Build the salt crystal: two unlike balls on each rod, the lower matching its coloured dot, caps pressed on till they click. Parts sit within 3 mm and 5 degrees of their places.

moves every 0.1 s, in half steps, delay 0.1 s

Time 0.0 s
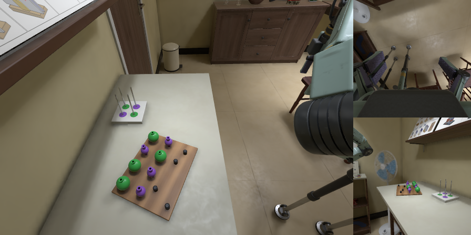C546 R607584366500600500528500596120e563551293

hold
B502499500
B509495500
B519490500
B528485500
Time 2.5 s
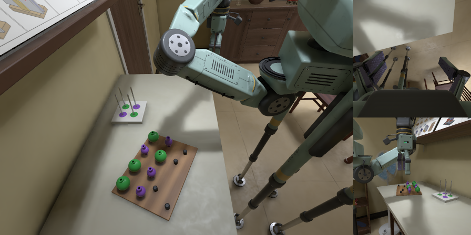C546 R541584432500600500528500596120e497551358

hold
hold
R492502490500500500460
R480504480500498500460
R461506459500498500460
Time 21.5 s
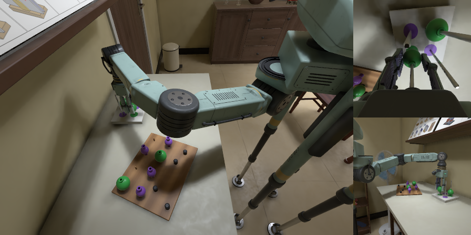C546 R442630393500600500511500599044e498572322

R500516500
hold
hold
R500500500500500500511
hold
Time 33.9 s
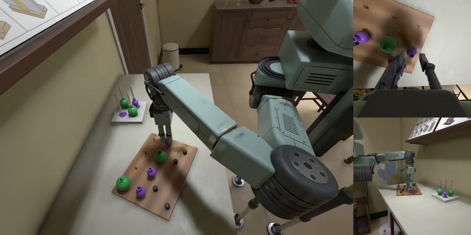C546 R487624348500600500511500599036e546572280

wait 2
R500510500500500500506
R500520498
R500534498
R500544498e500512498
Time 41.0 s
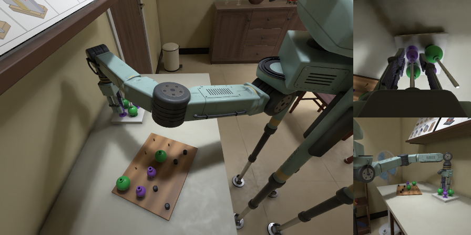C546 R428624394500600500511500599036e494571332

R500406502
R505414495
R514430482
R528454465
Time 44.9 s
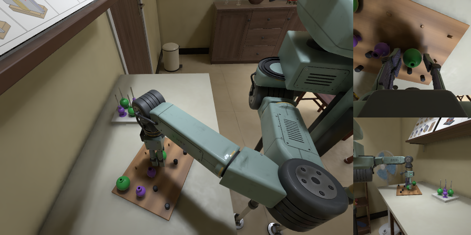C546 R480636332500600500511500599055e552579276

hold
hold
R500500500500500500487
hold
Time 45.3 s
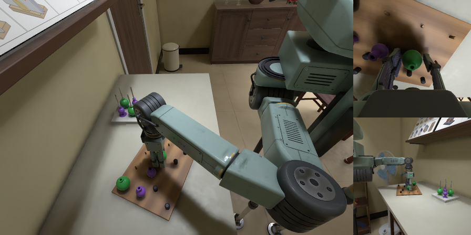C546 R480637332500600500511500599053e552579276

hold
hold
R500500500500500500496
hold
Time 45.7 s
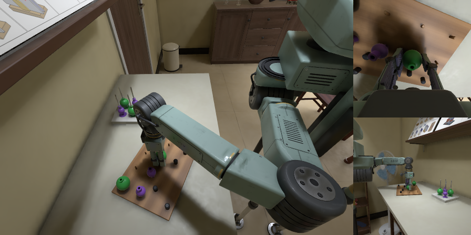C546 R480637332500600500511500599043e552579276

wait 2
R500494500
R500484500
R500464502
R496444507
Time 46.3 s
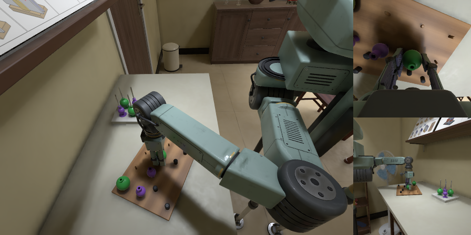C546 R480634332500600500511500599043e552577277

R487438522
R477448544
R466454567
R461460580
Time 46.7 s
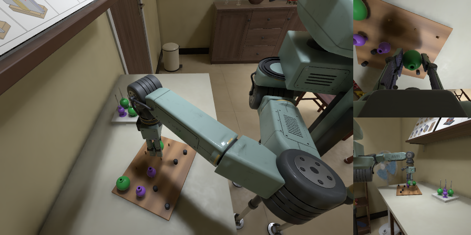C546 R477622338500600500511500599043e543570281

R458460585
R456462587
R455462589
R456462587
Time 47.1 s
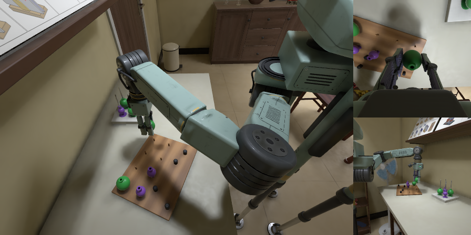C546 R468614356500600500511500599043e527564292

R455460591e433468570
R457462589e438468573
R455462589
R455466591
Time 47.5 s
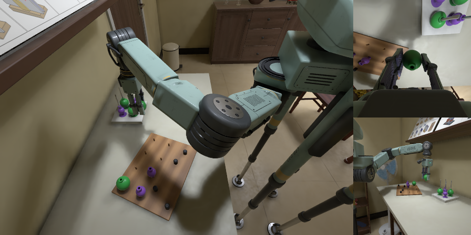C546 R459606375500600500511500599043e513558308

R455474591
R454484593
R455494589
R459500579
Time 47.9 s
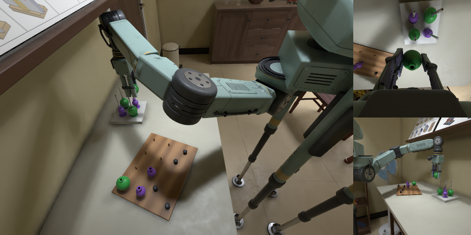C546 R449601395501600500511500599043e502557327

R469502561
R479502541
R488504520
R494502507
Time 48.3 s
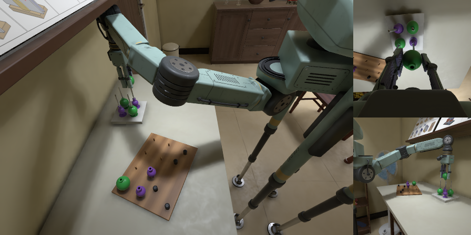C546 R443601407500600500511500599043e497557337

hold
hold
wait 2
R500506498
R500512498
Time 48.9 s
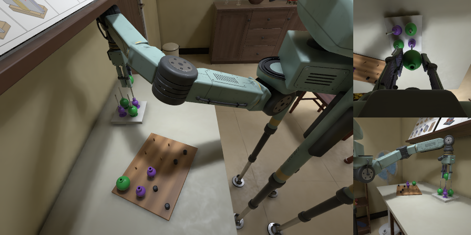C546 R443601407500600500511500599043e497558337

R500518498
R500524500
R500536500
R500548500
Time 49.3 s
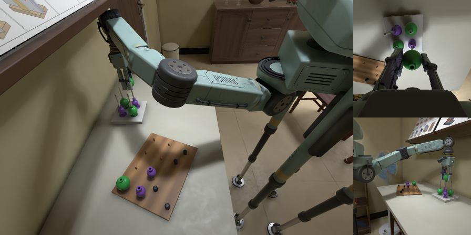C546 R443606407500600500511500599043e497560336

R500558500
R500560500
R500548498
R500528500
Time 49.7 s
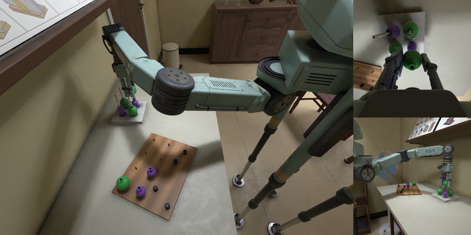C546 R443618407500600500511500599043e495565334

R500512500
hold
hold
R500502500500500500511
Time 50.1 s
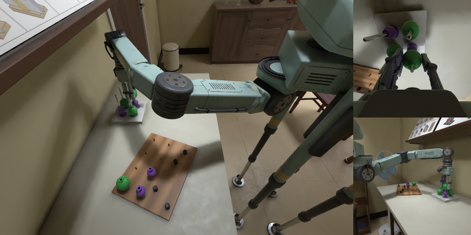C546 R443620407500600500511500599043e495566333

hold
hold
R500500500
hold
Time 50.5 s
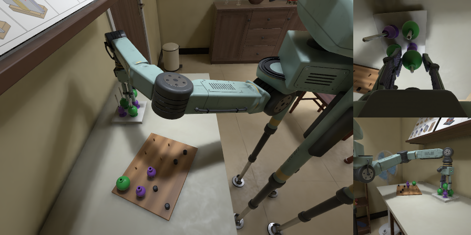C546 R443620407500600500511500599054e495566333

hold
R500492500
R500480500
R500460500
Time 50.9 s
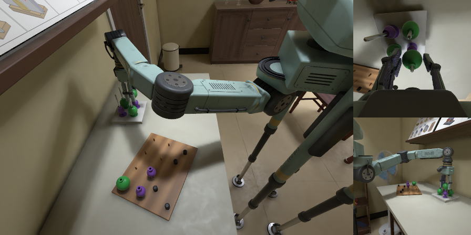C546 R443618407500600500511500599054e495565333

R500436498
R501424484
R504432460
R504452431
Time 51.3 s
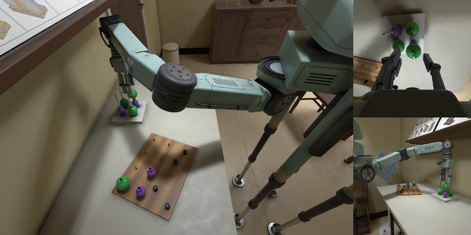C546 R444604403499600500511500599054e498559332

R506478411e532484441
R507498397
R508508389
R509514386
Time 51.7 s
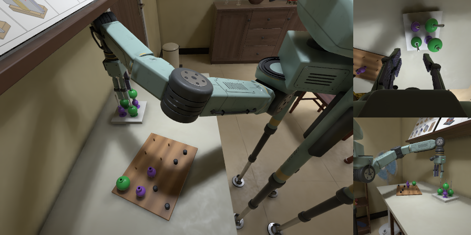C546 R445602382499600500511500599054e506558317

R509518387
R509522386
R509524387
R509526387
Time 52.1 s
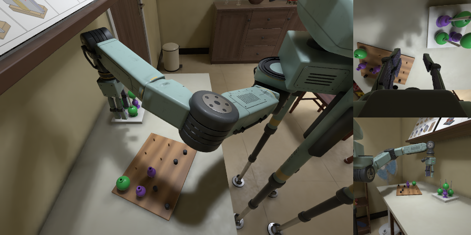C546 R447607358499600500511500599054e516562302

R508524391
R508524389
R509524386e547512459
R508526389
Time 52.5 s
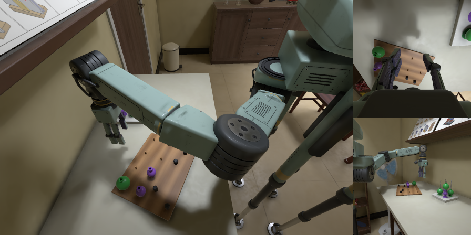C546 R448612334500600500511500599054e527566291

R508530391
R506536399
R506542413
R505538434
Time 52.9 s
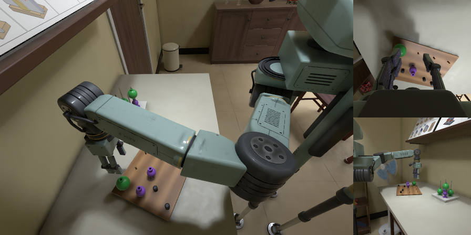C546 R450619313500600500511500599054e535571285

R503530456
R503518476
hold
hold
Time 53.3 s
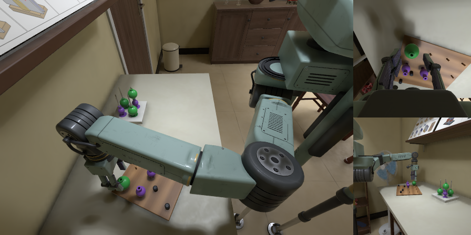C546 R450624306500600500511500599054e537574283

hold
hold
hold
R498514500
R498528500
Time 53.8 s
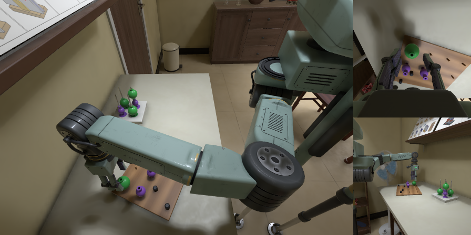C546 R450624307500600500511500599054e537574283

R498544500
R500552500
R500548500
R500534500
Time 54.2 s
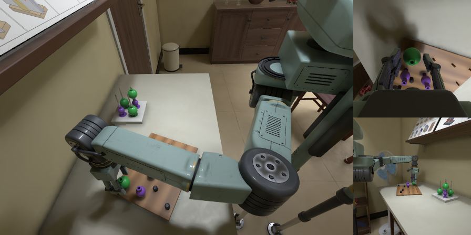C546 R450634307500600500511500599054e537579282

R500518500
hold
hold
R500500500500500500487
hold
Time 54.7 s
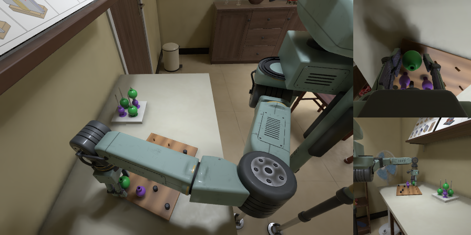C546 R450637307500600500511500599054e537580282

hold
hold
R500498500
R500488500
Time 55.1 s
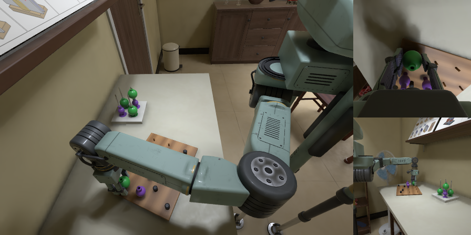C546 R450637307500600500511500599043e537580282

R500474502500500500496
R498452508
R496438518
R490442541
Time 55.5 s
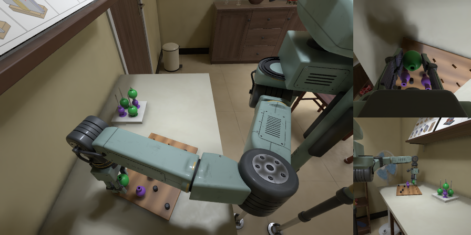C546 R450629308500600500511500599043e536575283

R483456564
R478466585
R476466597
R475466601
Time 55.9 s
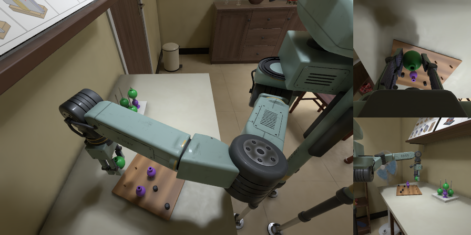C546 R446620322500600500511500599043e528570290

R475468601
R475466603
R473466603
R473466603
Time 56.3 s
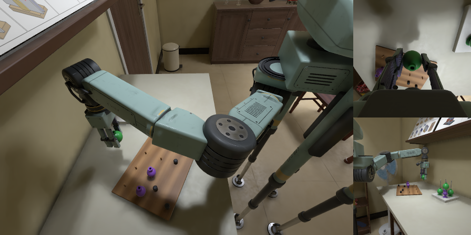C546 R441613344500600500511500599043e516566300

R475468603
R475468601
R473468601
R474470605
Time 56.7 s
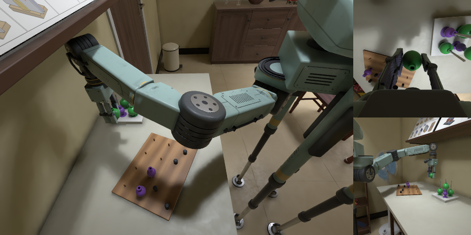C546 R435606366500600500511500599043e505562316

R475474601
R476482595
R479492581
R486500560
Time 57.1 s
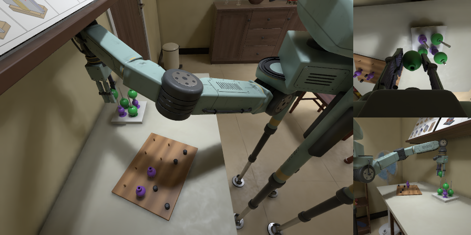C546 R430601387500600500511500599043e497561333

R491502535
R495502515
hold
hold
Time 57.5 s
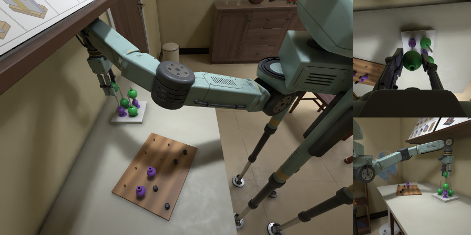C546 R429601394500600500511500599043e496561337

hold
hold
R498506500
R498512500
R498518500
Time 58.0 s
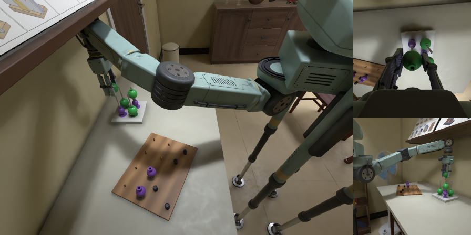C546 R428603394500600500511500599043e496562337

R498522500
R500534500
R500548500
R500558500
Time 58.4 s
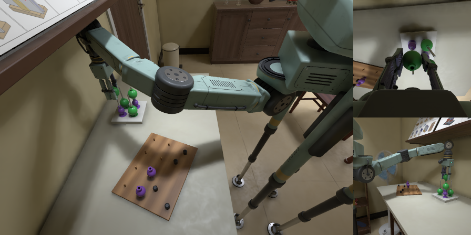C546 R428610394500600500511500599043e495565335

R500560500
R500546500
R500530500
R500512500
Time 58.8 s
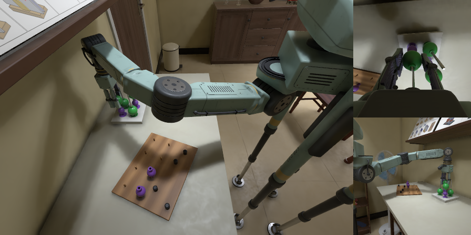C546 R428620394500600500511500599043e494570333

R500504500
hold
hold
R500500500500500500511
hold
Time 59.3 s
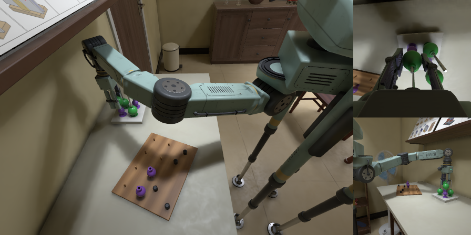C546 R428620394500600500511500599045e494570333

hold
R500500500
R500494500
R500484500
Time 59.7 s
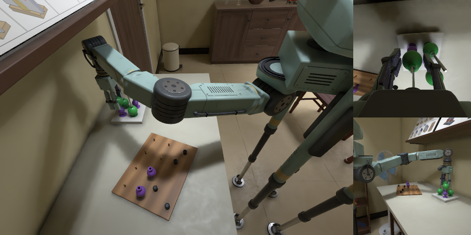C546 R428620394500600500511500599054e494570333

R500464500
R500442500
R503432495
R509438486
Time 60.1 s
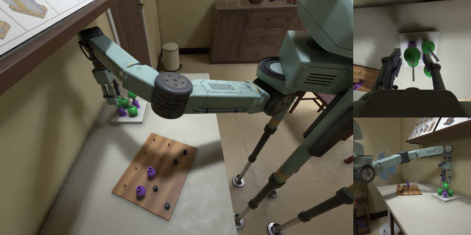C546 R428609393500600500511500599054e495565334

R519458467
R529480449e529480449
R539500430
R548512416
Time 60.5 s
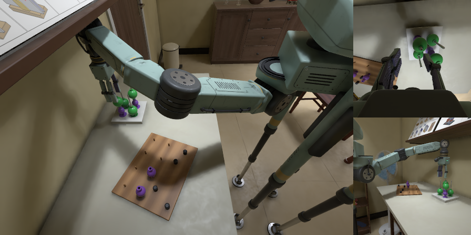C546 R434604383499600500511500599054e501561325

R553520409
R556522407
R556522407
R553522409
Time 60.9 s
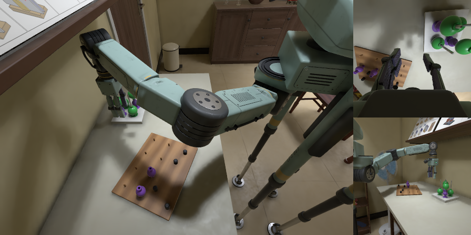C546 R446608364499600500511500599054e513563305

R554524407
R553524409
R554524407
R554522407
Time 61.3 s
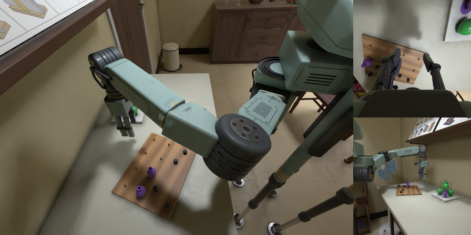C546 R457613344499600500511500599054e529566290

R554524407
R553526409
R551530412
R542532427
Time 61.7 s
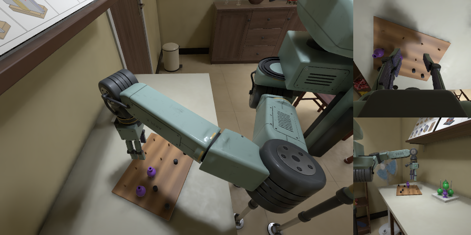C546 R468619325499600500511500599054e546571280

R534530444
R522522464
R510512482
R504506493
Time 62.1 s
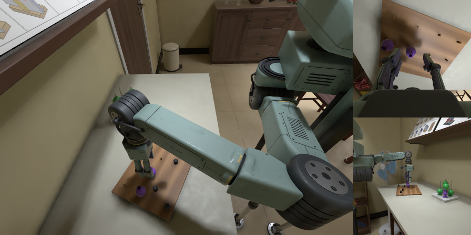C546 R473624316500600500511500599054e554575276

hold
hold
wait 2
R500508500500500500487
R500520500
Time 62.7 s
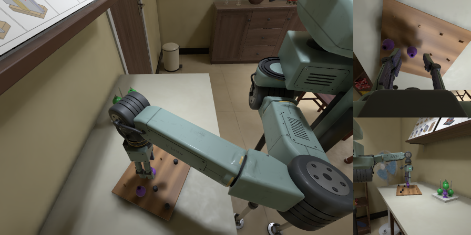C546 R473624316500600500511500599054e554575276

R500536500
R500544500
R500540500
R500526500
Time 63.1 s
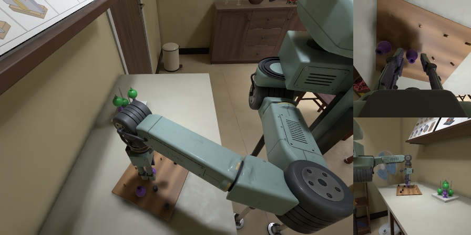C546 R473632316500600500511500599041e554579276

R500514500
hold
hold
hold
R500500500500500500485
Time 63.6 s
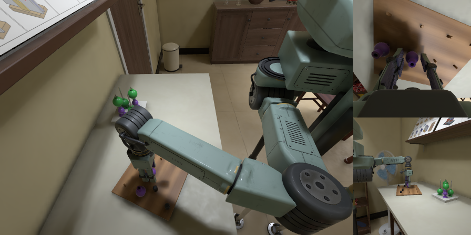C546 R473634316500600500511500599041e554580275

hold
hold
hold
hold
